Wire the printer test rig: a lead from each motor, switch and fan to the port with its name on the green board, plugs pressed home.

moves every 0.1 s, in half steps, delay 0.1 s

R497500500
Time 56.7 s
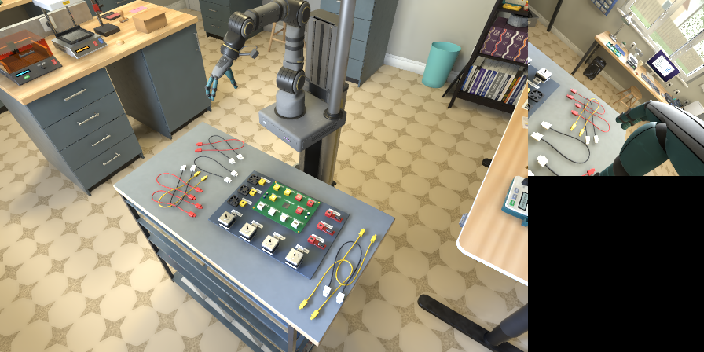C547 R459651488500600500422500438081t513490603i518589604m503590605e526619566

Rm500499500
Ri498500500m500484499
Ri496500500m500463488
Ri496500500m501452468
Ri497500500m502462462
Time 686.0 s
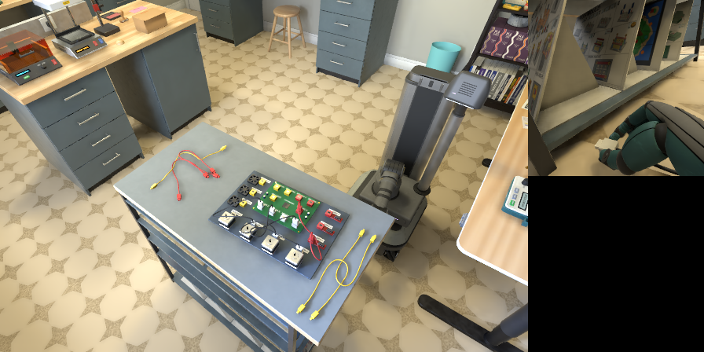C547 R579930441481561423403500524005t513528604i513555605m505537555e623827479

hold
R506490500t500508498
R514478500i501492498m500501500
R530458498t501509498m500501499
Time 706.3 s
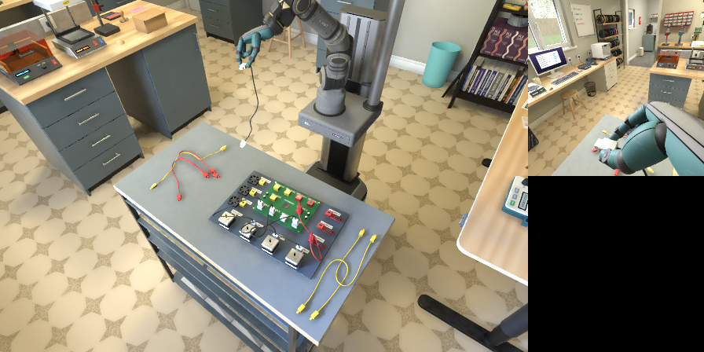C547 R480613462473568432413512547005t513529604i512555606m505537552e559634520

B507481500
B504491500
B507498499
B518501499
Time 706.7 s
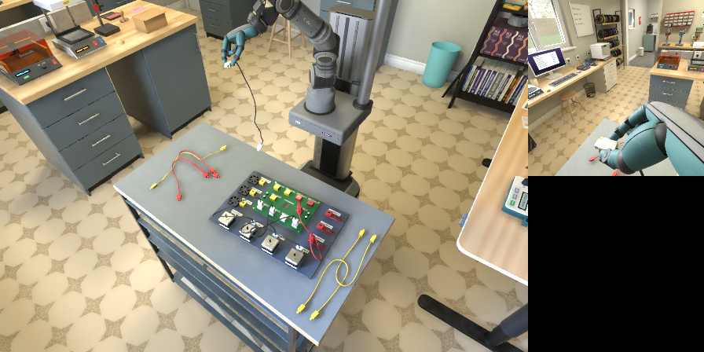C547 R471613464473568432413512547005t513529604i512555606m505537552e549634523

B534501500
R491504495502500499500 B548500500
B557500500
B561500499
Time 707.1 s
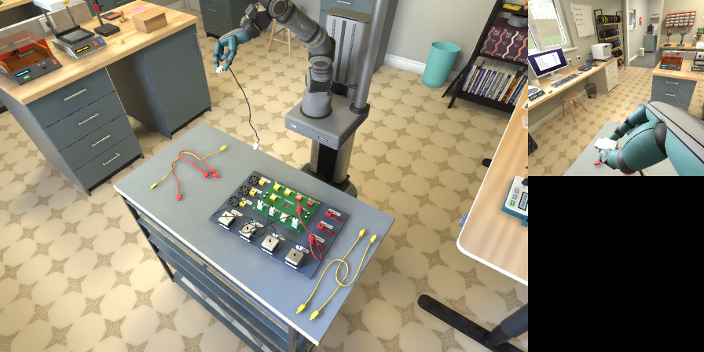C547 R464613455473568432413512547005t513529604i512555606m505537552e542634514

B559500499
B553500500
B542500500
B528500500
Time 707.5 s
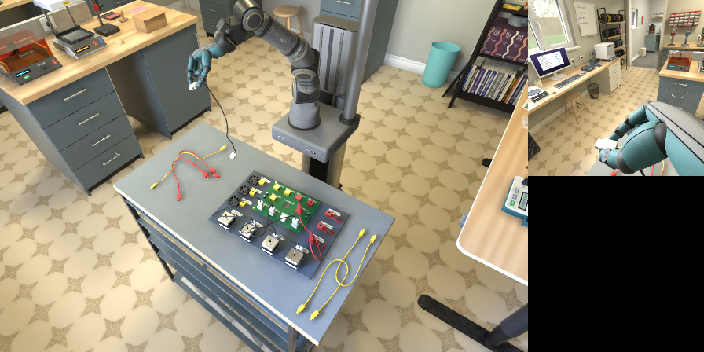C547 R448613436473569432413512547005t513529604i512555606m505537552e527634495

Rt501509497m500500501
hold
hold
hold
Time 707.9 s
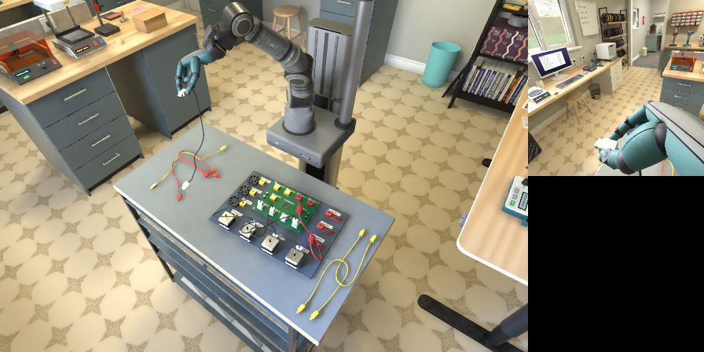C547 R444613431473569432413512547004t513529604i512555606m505537553e523634490

hold
hold
hold
hold
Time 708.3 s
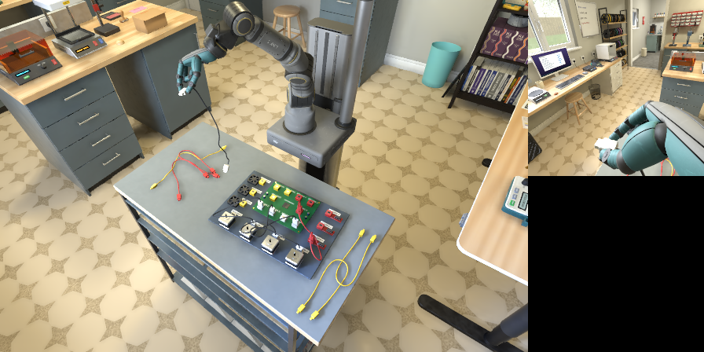C547 R444613431473569432413512547004t513529604i512555606m505537553e523634490

hold
hold
hold
hold
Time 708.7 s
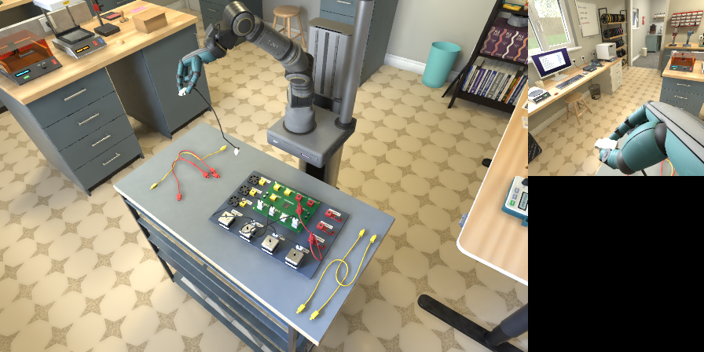C547 R444613431473569432413512547004t513529604i512555606m505537553e523634490

hold
hold
hold
hold
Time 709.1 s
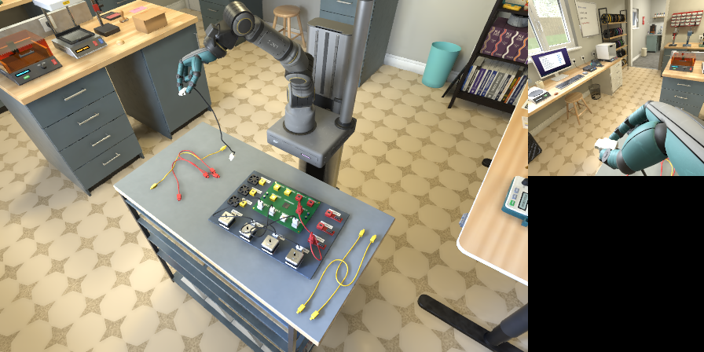C547 R444613431473569432413512547004t513529604i512555606m505537553e523634490

hold
hold
hold
hold
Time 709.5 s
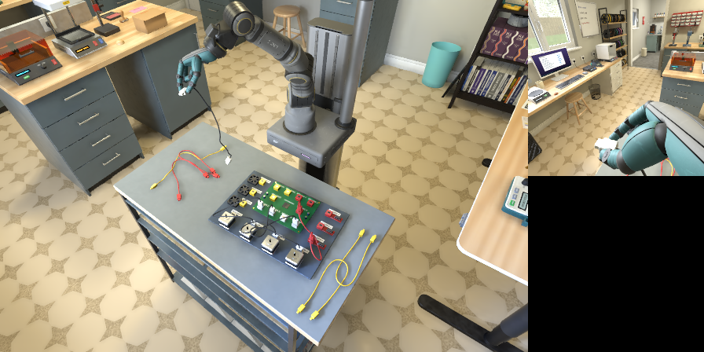C547 R444613431473569432413512547004t513529604i512555606m505537553e523634490

hold
hold
hold
hold
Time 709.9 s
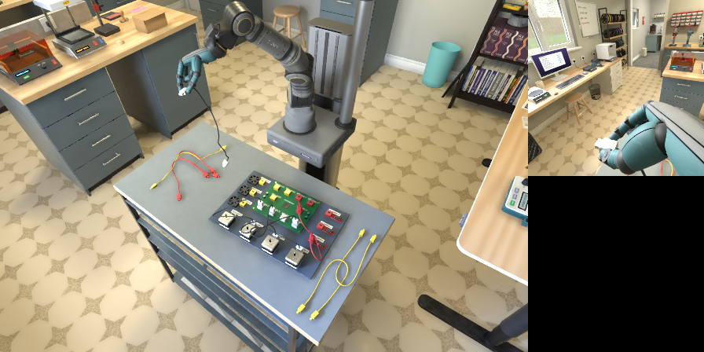C547 R444613431473569432413512547004t513529604i512555606m505537553e523634490

hold
hold
hold
hold
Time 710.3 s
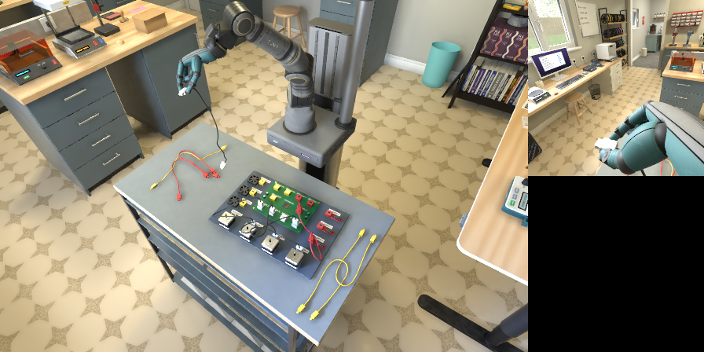C547 R444613431473569432413512547004t513529604i512555606m505537553e523634490

hold
hold
hold
hold
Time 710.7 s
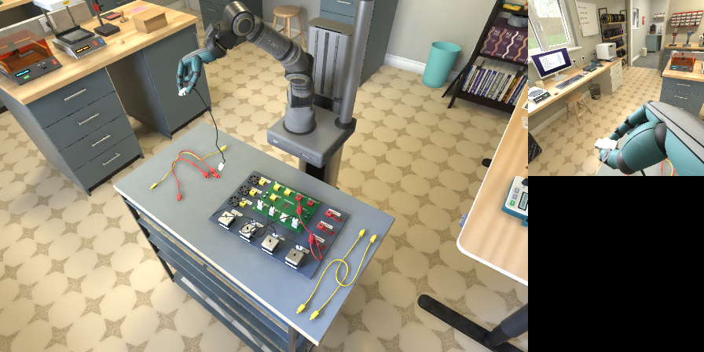C547 R444613431473569432413512547004t513529604i512555606m505537553e523634490

hold
hold
hold
hold
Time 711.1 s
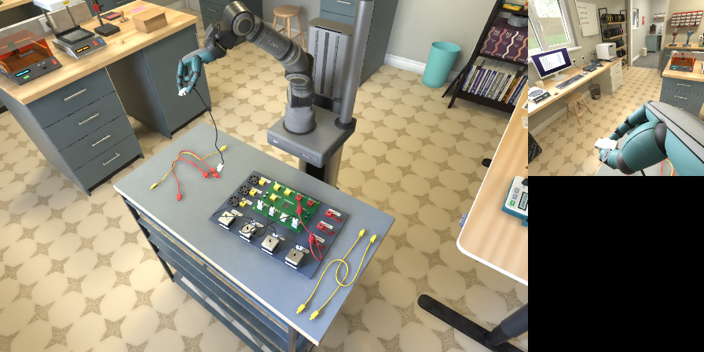C547 R444613431473569432413512547004t513529604i512555606m505537553e523634490

hold
hold
hold
hold
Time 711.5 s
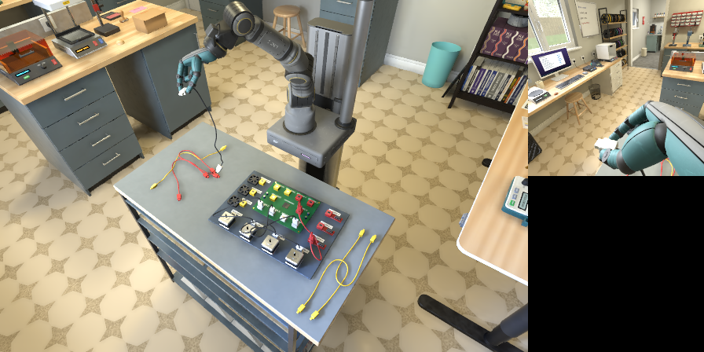C547 R444613431473569432413512547004t513529604i512555606m505537553e523634490

hold
hold
hold
hold
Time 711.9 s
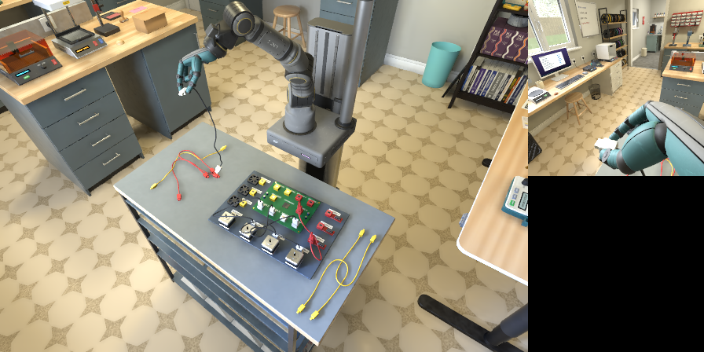C547 R444613431473569432413512547004t513529604i512555606m505537553e523634490

hold
hold
hold
hold
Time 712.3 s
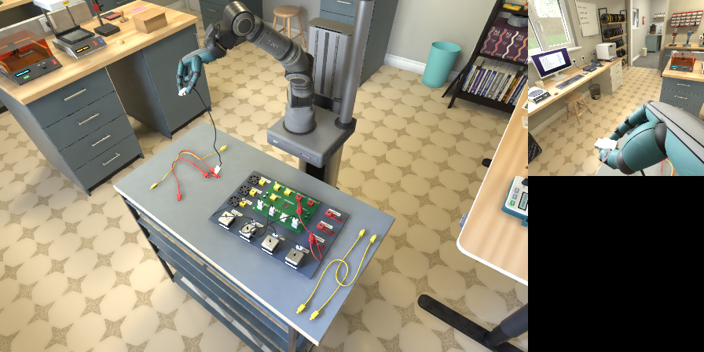C547 R444613431473569432413512547004t513529604i512555606m505537553e523634490

hold
hold
hold
hold
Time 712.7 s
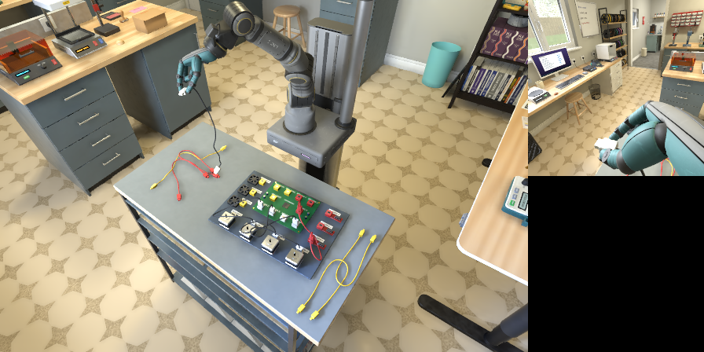C547 R444613431473569432413512547004t513529604i512555606m505537553e523634490

hold
hold
R493506495
R487512490
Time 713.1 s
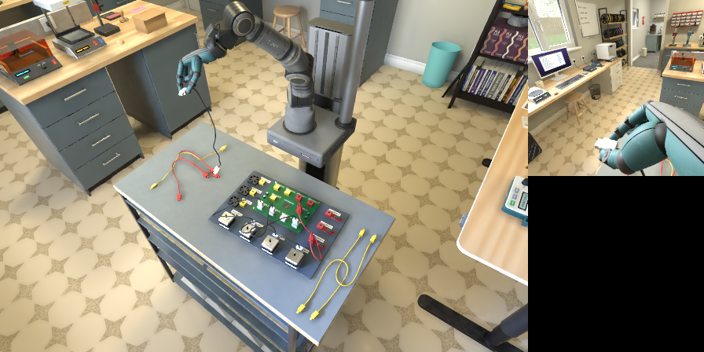C547 R444613431473569432413512547004t513529604i512555606m505537553e523634490

R478522479
R470530470
R465536467
R463540463
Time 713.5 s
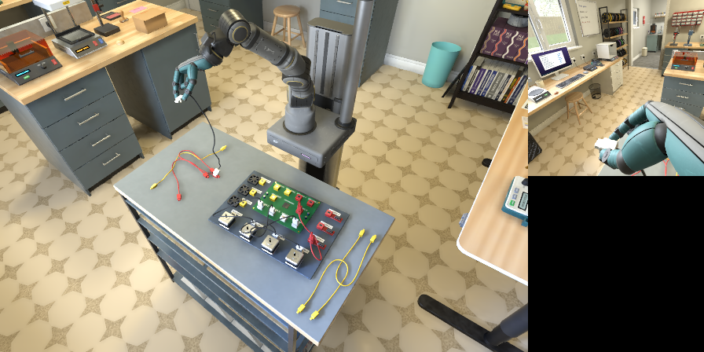C547 R440618427473569432413512547004t513529604i512555606m505537553e519637488

R464540465
R468540467
R475536476
R484536487
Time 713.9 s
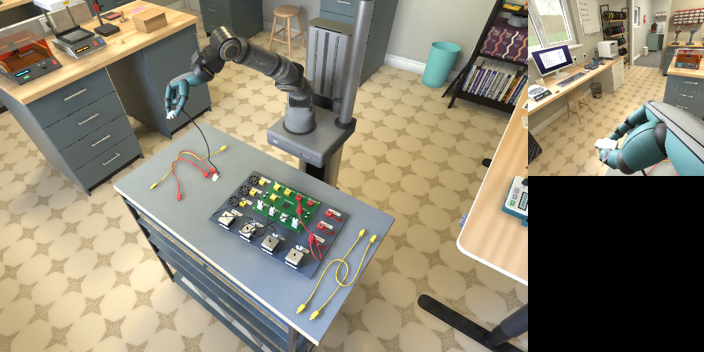C547 R435624421473569432413512547004t513529604i512555606m505537553e515639486

R497534500
R506536511
R516534523
R522536534
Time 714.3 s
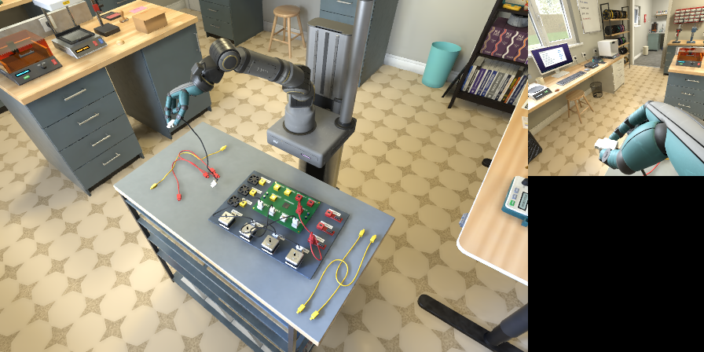C547 R434631421473568432413512547004t513529604i512555606m505537553e520641483

R528542541t502510497i502488496
R533548548t501512496i502486496
R537558552t502514495i503485495
R539564554t502516494i503484494
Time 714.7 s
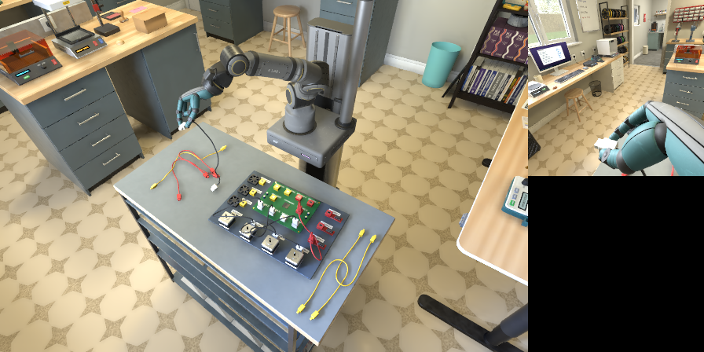C547 R440638428473568432412512547004t514529604i513554606m505537553e536639484

R541576554t502517493i503482493
R543584553
R543592550
R544596544t501517494
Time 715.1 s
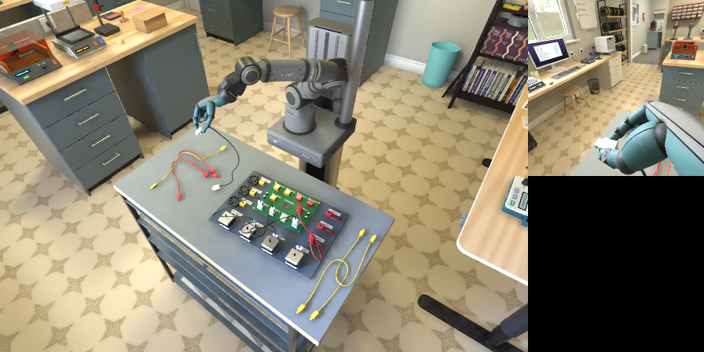C547 R447652437473568432412512547004t514529604i513554605m505537553e551640489

R542600533
R540600521
R533584512
R523562507
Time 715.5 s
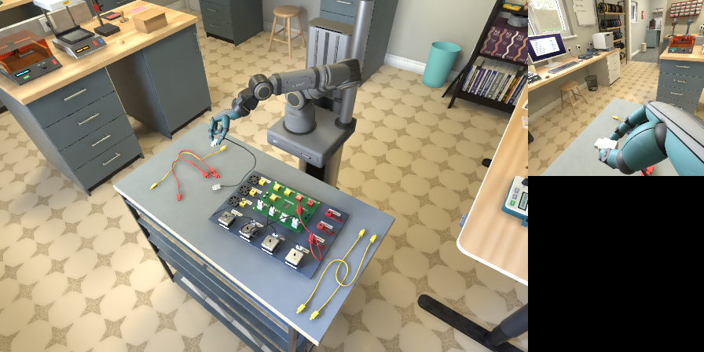C547 R455669443473568432413512547004t514529604i513554605m505537553e563643493

R511534504
Rt500513496i502488497m500501499
Rt500508497i501492498
hold
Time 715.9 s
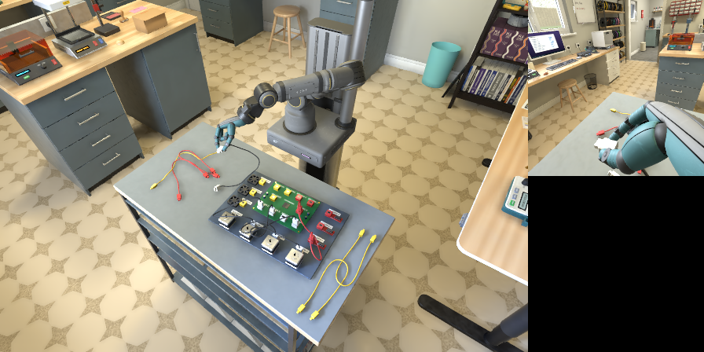C547 R458675443473568432413512547004t514529604i513554605m505538553e567645494

hold
Rt500508498m500500501
hold
hold
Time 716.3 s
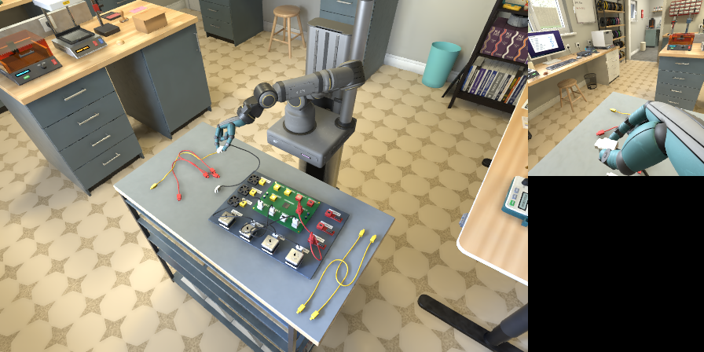C547 R458675443473569432413512547005t513528604i513554606m505538553e567645494

hold
hold
hold
hold
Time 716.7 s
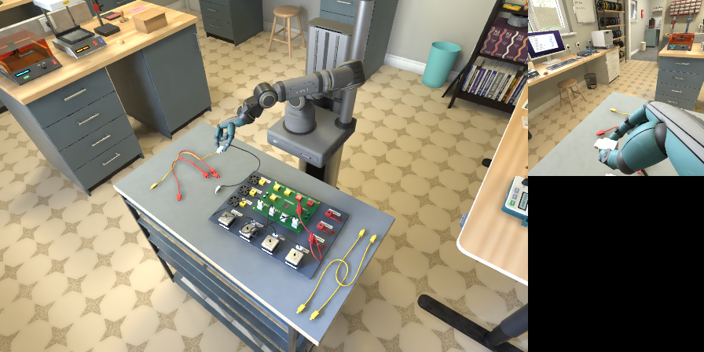C547 R458675443473569432413512547005t513528604i513554606m505538553e567645494

hold
hold
hold
hold
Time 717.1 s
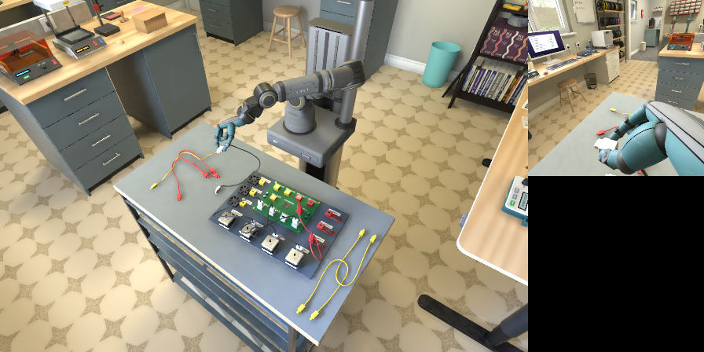C547 R458675443473569432413512547005t513528604i513554606m505538553e567645494

hold
R494502499503496503500
R489502499506490508500
R482504500510482515500
R474504500512474521500
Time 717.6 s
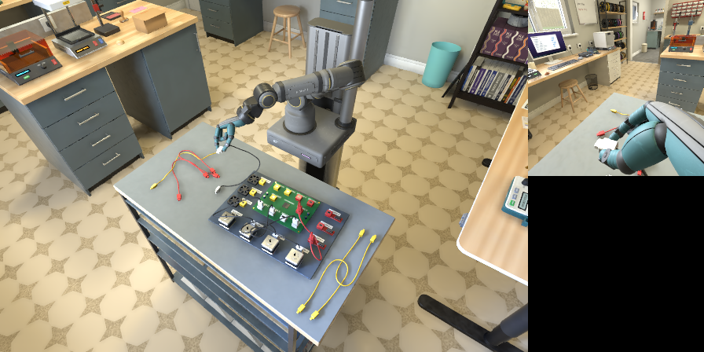C547 R457675443473569433411510545005t513528604i513554606m505538553e566645494

R470504501513470526500
R469504500514470527500
R466504499516470529500
R468502498517470527500
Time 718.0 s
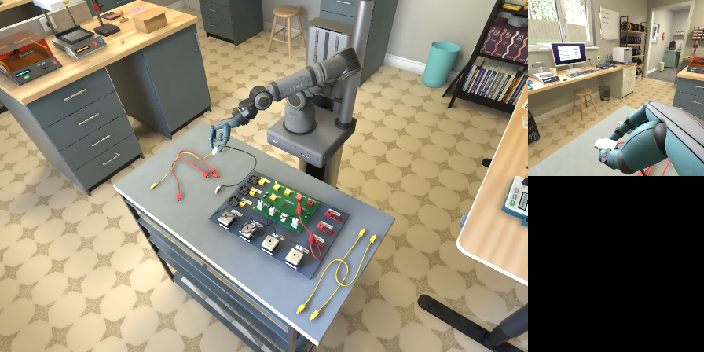C547 R453676443475571434405494530005t513528604i513554606m505538553e561636500

R467504501517470527500
R469504500517470527500
R468506498517472530500
R468506498517472530500e409468559
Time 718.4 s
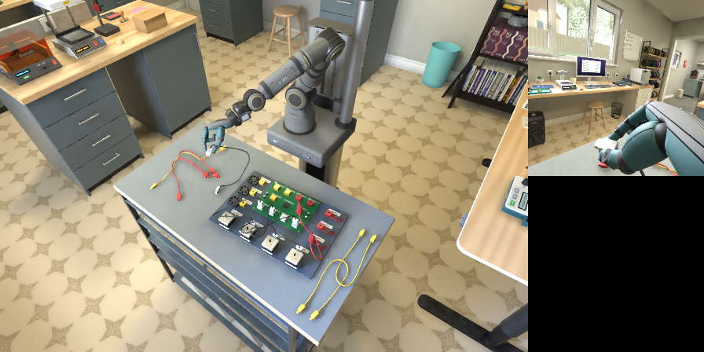C547 R447677443474573437404473508005t513528604i513554606m505538553e542622515

R469506497516474533500e417480547
R470504498515476531500e423488542
R475504497513480528500
R479502499510486522500
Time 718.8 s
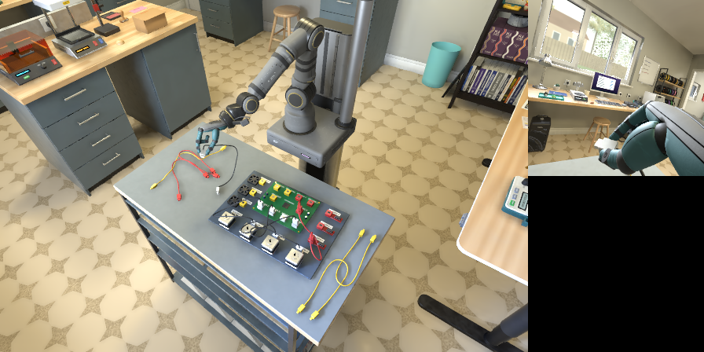C547 R442678443470574440410456491005t513528604i513554606m505538553e531620521

R482500500508488519500
R484500500507490518500e469502512
R484502500503492516500e475502505
R489502496500494513500e482502500
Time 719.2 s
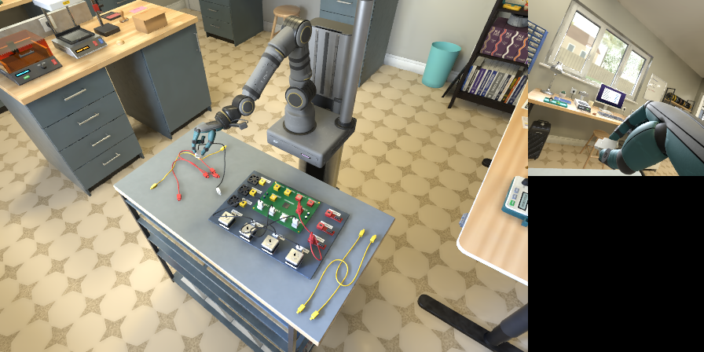C547 R438678443464573442419445481005t513528604i513554606m505538553e521620526

hold
R494498499
hold
hold
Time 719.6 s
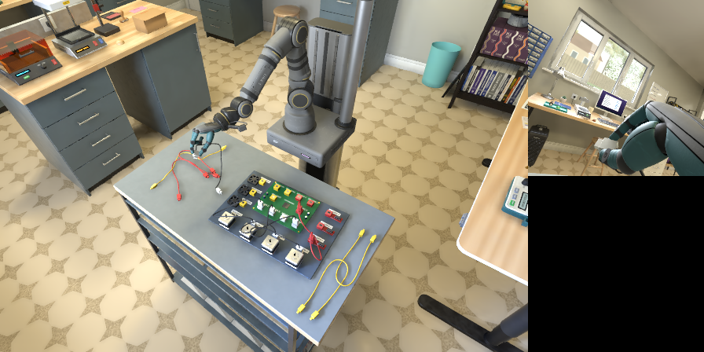C547 R437678442462571441422441479005t513528604i513554606m505538553e520620526

hold
hold
R500502500500502497500
R502506499497504493500
R503508495490508485500
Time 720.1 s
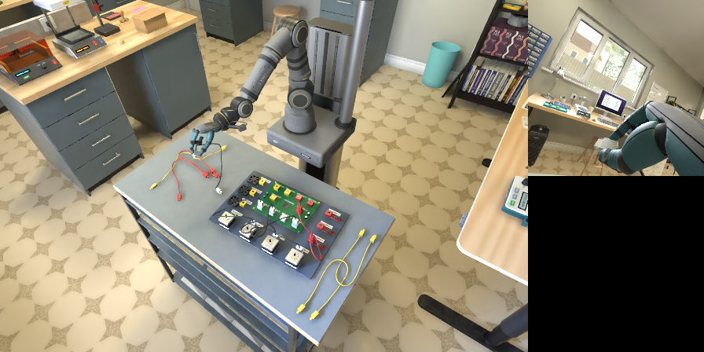C547 R437678442463572441421443480005t513528604i513554606m505538553e520620526

R507508492482514478500
R507508489477518475500
R510508490473520473500
R508508491471520474500
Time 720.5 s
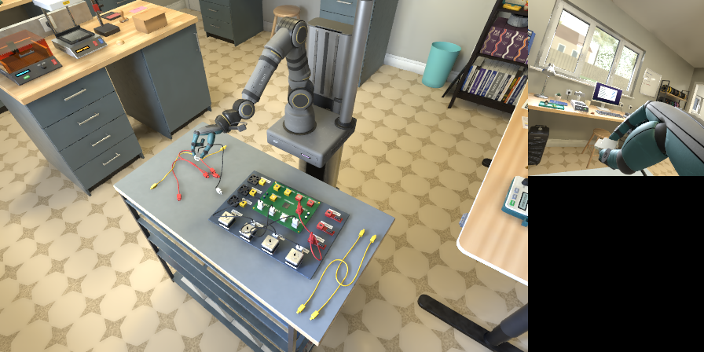C547 R438680441467569435412453495005t513528604i513554606m505538553e519620525

R510506490470522476500
R510508490470522476500
R510508487471522474500
R508508488473522473500
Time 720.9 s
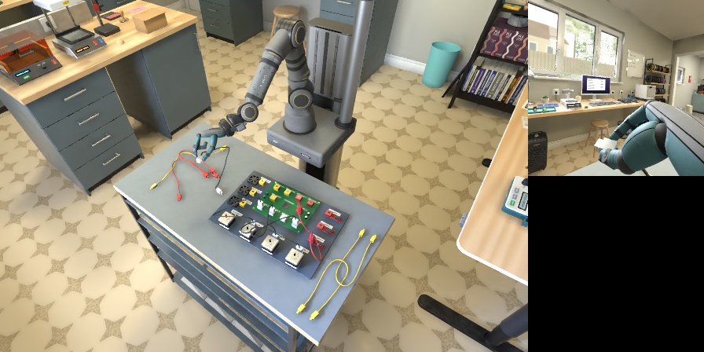C547 R440681439468562428407466512005t513528604i513554606m505538553e517620525

R508506488474522472500
R510508490473522473500
R511508488473522473500
R511508488471522474500
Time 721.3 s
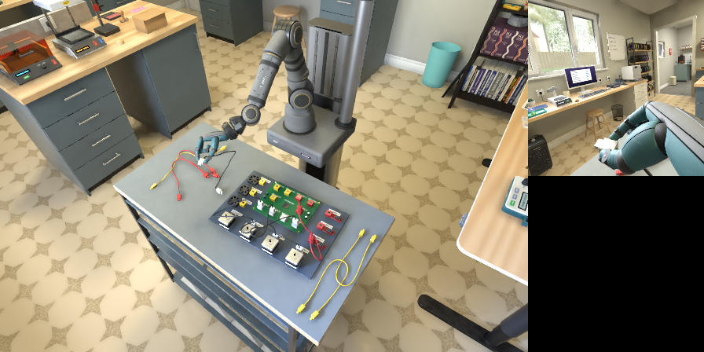C547 R442682437468555423405485529005t513528604i513554606m505538553e515621524

R510508490473524473500
R510508490473524470500
R510508487475522469500
R510506487475522469500
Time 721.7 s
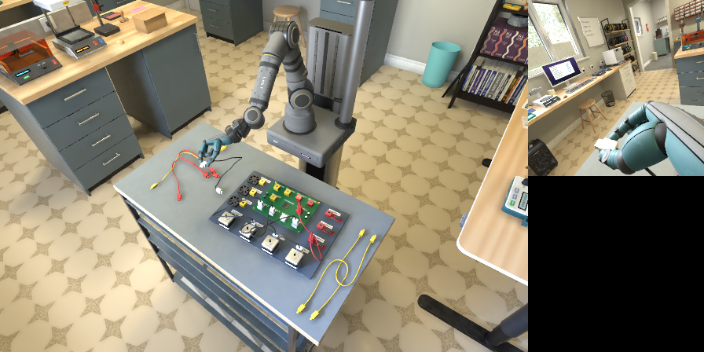C547 R444683434465547419410508543005t513528604i513554606m505538553e512622524

R510506487473522470500
R511506488473524470500
R510508490474524472500e488506492
R510508487476524471500
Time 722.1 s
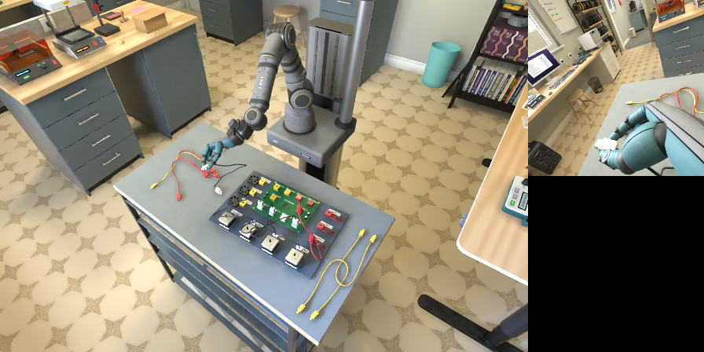C547 R446684432462541417421532552005t513528604i513554606m505538553e509623523

R508506488478524469500
R510506487478524466500
R511506488478524466500
R510506490476524468500
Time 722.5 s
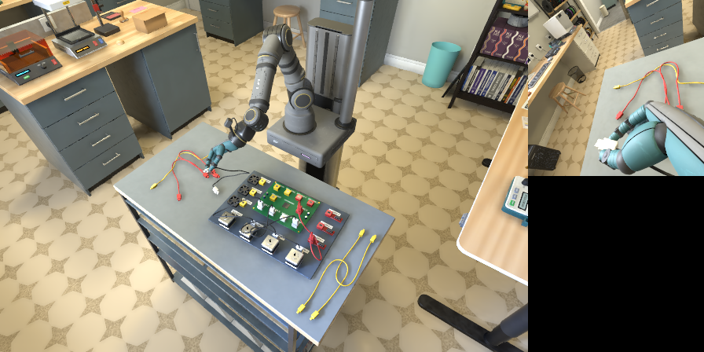C547 R448685430457537418437553557005t513528604i513554606m505538553e507624522

R511506488478522469500
R508506488478522469500
R508504488478522469500e485506494
R508504488482524468500e484508493
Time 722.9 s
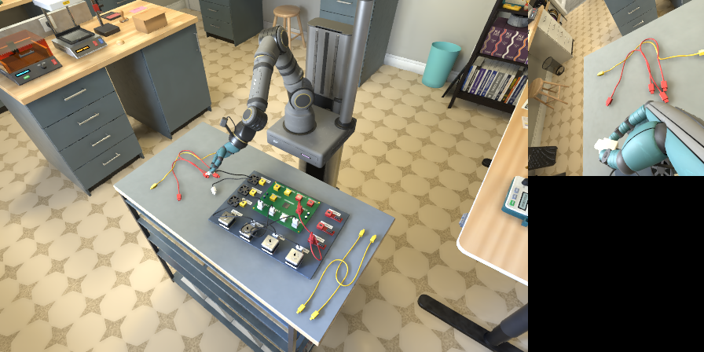C547 R450687428451534420460573555005t513528604i513554606m505538553e502626521

R510504490487524464500
R508504491489522465500
R507504489487522464500t501509497i501492498
R507504489483520470500
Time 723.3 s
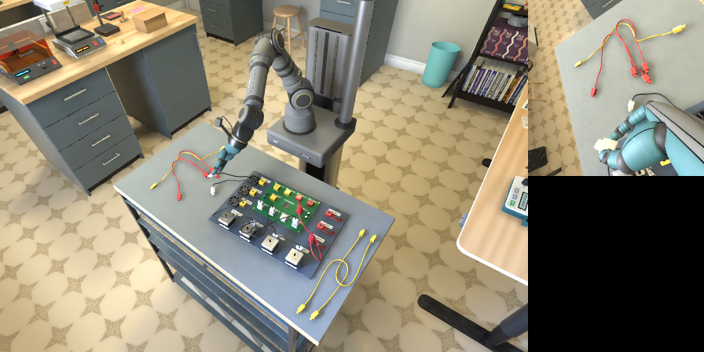C547 R451687426448538423482583553005t513528604i513554606m505538553e500627520

R507504489480520472500
R508504491478518476500
R507504492477518478500
R508504491481518480500
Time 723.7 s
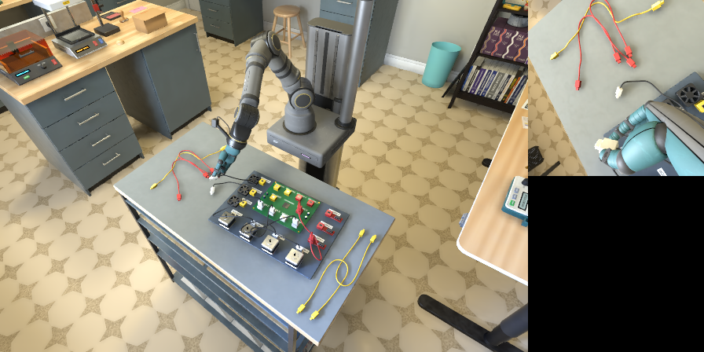C547 R452688424445538425502590544005t513529604i512555606m505538553e496629520

R508504491485518479500
R508502491493518475500
R507502489496518473500
R507502489493518469500
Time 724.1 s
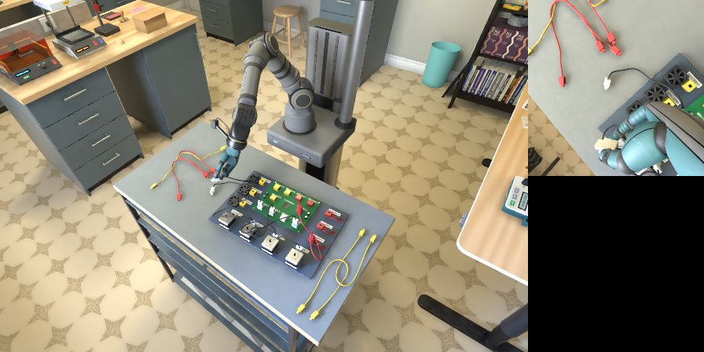C547 R454689423442539429520592535005t513529604i512555606m505538553e494630520

R507504489489518468500
R508504491485518469500e486510501
R508504491480520470500
R507502492477522472500
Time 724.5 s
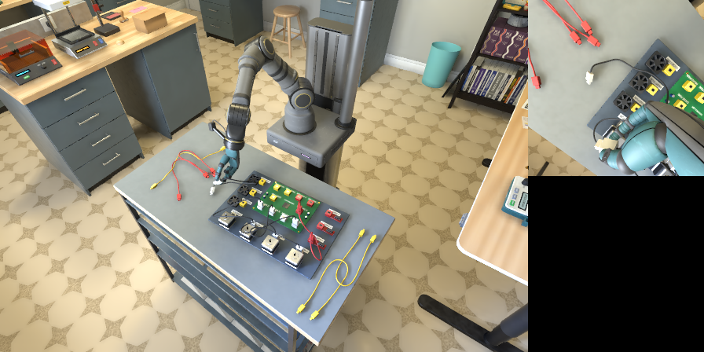C547 R455690421442546432541588525005t513529604i512555606m505538553e490633519

R507502492474522472500
R507504492477522472500
R507504489480522470500
R508504488485520466500
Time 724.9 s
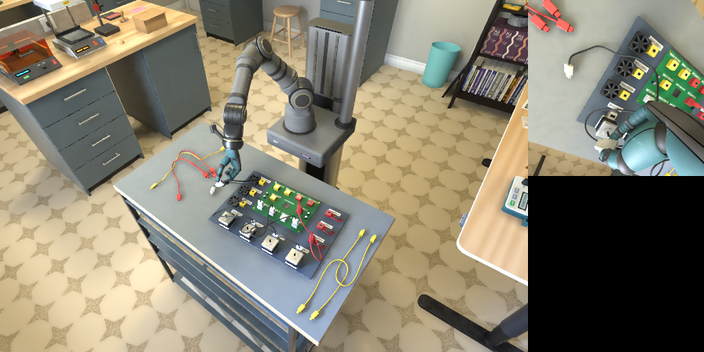C547 R457691419441547434560580504005t513529604i512555606m505538553e488634522

R507502489487520464500
R507504489485520463500
R507502489484522464500
R508504488481522464500
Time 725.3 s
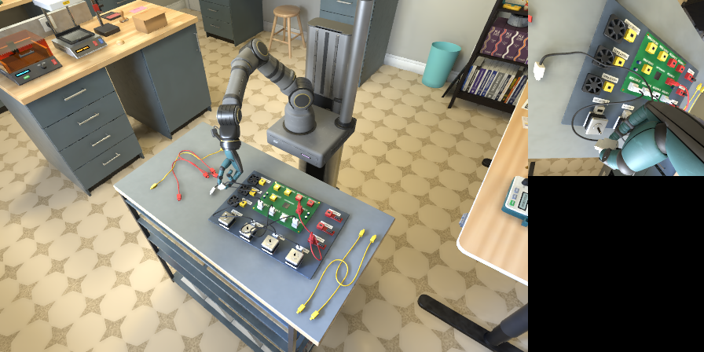C547 R458691417444554437575565489005t513529604i512555606m505538553e484638523

R508504491482522465500
R507508489482524465500
R507510489484524464500
R507514489485524463500
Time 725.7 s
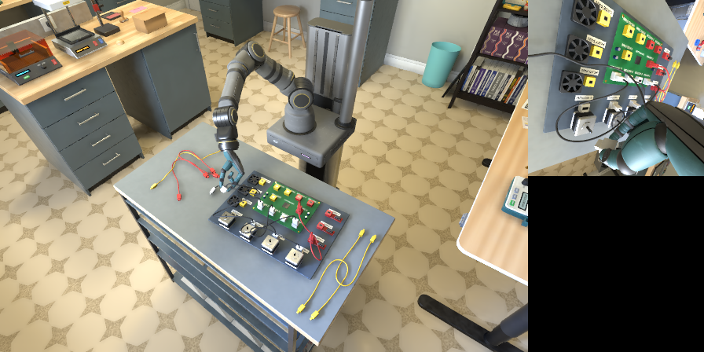C547 R460692416447559439584548473005t513529604i512555606m505538553e482640524

R507514489487522462500
R507516489487522462500e484518505
R507516489485522463500
R508518491485522463500
